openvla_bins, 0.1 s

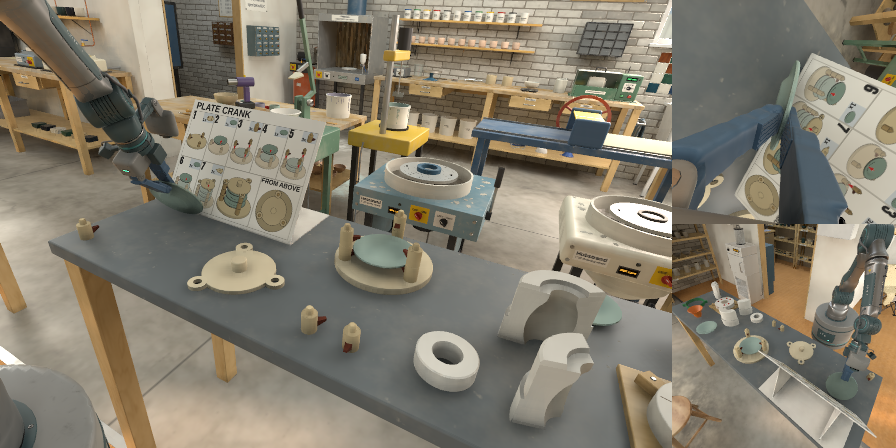R -405 -93 893, 8 53 84, 24 -83 50, 3. Base. Camera 1316, 6 -89 -46

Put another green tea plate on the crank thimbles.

128 128 128 128 128 128 0 128 128 128
